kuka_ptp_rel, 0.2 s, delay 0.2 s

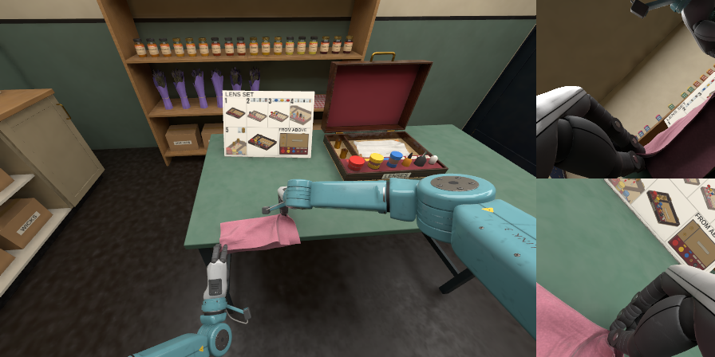R joints 76 22 -102 78 -144 56 -100, 577 -99 31, 0 0 -100, 100 0 0, 0, tips 17 43 123, 20 54 125, 4 49 124. L joints 23 14 -79 58 -98 -84 136, 470 106 3, 97 1 -26, -26 0 -97, 0, tips 16 -40 125, 23 -47 125, 5 -47 126. Torso joints 371. Base. Head -5 42. Camera 131 -7 594, 74 -6 -67, -9 -100 0

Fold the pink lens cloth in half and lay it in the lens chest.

R: GRIP(30.0)
R: SET_thumb({thumb_x -0.1, thumb_y 1.1, thumb_z -0.6})
